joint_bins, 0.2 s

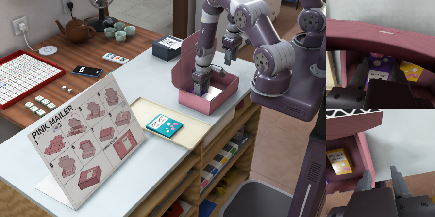R joints -4 29 28 112 -1 11 8, 380 -166 121, 1 0 -100, -4 -100 0, 44. L joints -22 52 16 102 -1 10 22, 400 51 49, 0 0 -100, -3 -100 0, 49. Torso joints 785. Base. Camera -316 1322 1074, 47 -64 -61, -81 -59 -1

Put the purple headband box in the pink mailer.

128 128 128 128 128 128 128 119 128 140 130 119 131 122 125 124 128 128 128 128
